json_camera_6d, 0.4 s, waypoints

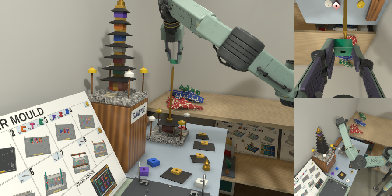R 115 -174 1130, 13 71 69, -95 -10 28, 31. Base. Camera 427, 5 -98 -21
{"arm": {"position": [0.115, -0.174, 1.130], "rotation": [-0.272, 0.698, -0.662, -0.954, -0.103, 0.283], "gripper": 0.031}, "base": [0.000, 0.000, 0.000]}

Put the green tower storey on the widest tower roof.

{"arm": {"position": [0.111, -0.170, 1.134], "rotation": [-0.275, 0.698, -0.661, -0.953, -0.109, 0.281], "gripper": 0.021}, "base": [0.000, 0.000, 0.000]}
